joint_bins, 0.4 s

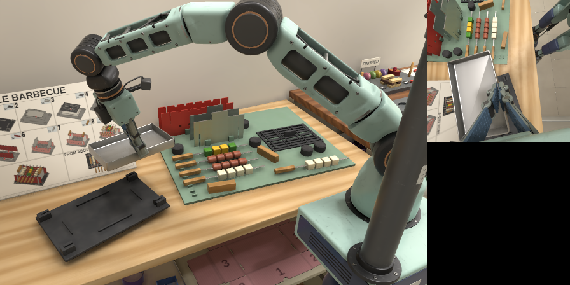R joints -51 49 -3 62 -12 81 -50, 455 399 1044, 6 -31 -95, -98 -22 1, 2. Torso joints 419. Base. Camera -366 589 1575, 76 -37 -53, -43 -90 1

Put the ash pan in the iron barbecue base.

110 166 134 82 128 139 141 0 128 128 128 128
